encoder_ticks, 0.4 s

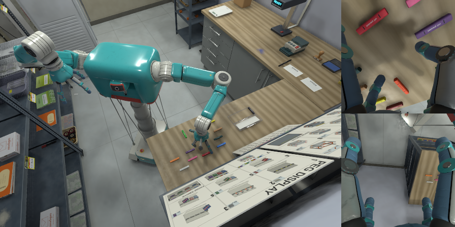R joints 128 32 -64 69 125 -115 -13, 353 -24 501, 0 0 -100, 0 100 0, 126, tips 0 -73 123, 72 0 123, 0 72 123, -72 0 123. L joints -23 78 15 117 -102 87 -21, 269 534 54, 0 0 -100, 79 -62 0, 68, tips 0 41 123, 94 0 111, 0 -40 123, -93 0 111. Torso joints 522. Base. Camera 721 554 1027, -52 -21 -83, -26 96 -8
3507,2414,1317,2828,3474,737,1903,126,0,-73,123,72,0,123,0,72,123,-72,0,123,1790,2940,2215,3377,886,3044,1805,68,0,41,123,94,0,111,0,-40,123,-93,0,111,522,0,0,2048

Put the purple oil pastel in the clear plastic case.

3507,2414,1318,2829,3475,737,1904,126,0,-73,123,72,0,123,0,72,123,-72,0,123,2034,2922,1997,3361,858,3068,1765,69,0,42,124,97,0,107,0,-40,123,-97,0,107,522,0,0,2048
